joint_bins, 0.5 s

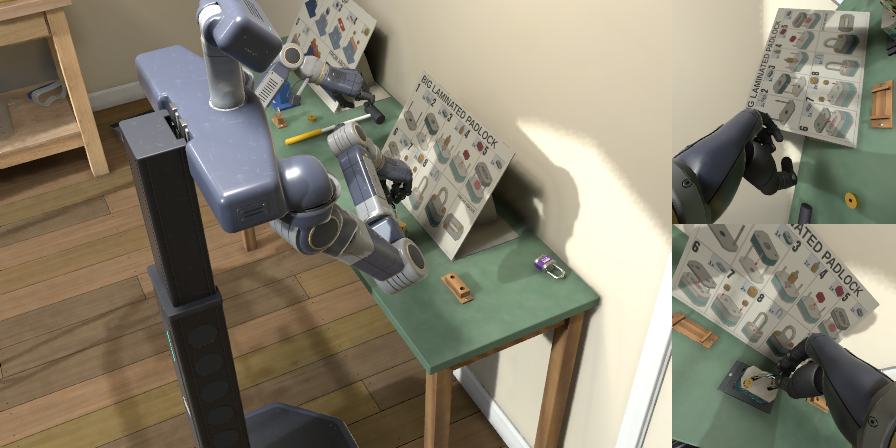R joints -13 43 -59 94 2 -105 70, 415 101 136, 0 0 -100, 100 -1 0, 0, tips 15 40 124, 24 51 126, 6 53 125, -10 40 66, -22 39 59. L joints 81 39 -47 93 72 -76 -75, 496 426 183, 49 13 -86, -64 73 -25, 14, tips 17 -26 106, 17 -68 108, 7 -43 74, -10 -40 66, -22 -39 59. Torso joints 660. Base. Camera -299 -1254 1346, 30 71 -64, 90 -42 -5

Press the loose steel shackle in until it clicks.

129 123 126 124 125 135 129 0 129 139 123 126 120 125 127 124 125 128 128 125 129 128 125 127 128 128 127 128 128 128 39 128 128 128 128 128 128 128 128 128 128 128 128 128 128 128 128 128 128 128
